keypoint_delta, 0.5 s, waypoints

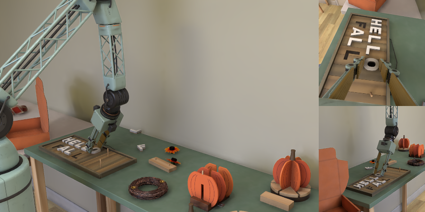R -337 711 1752, -40 83 39, 69 -1 73, 53. Camera 760, -1 28 96, 100 3 0

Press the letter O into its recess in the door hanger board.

R500515501506500507493500492
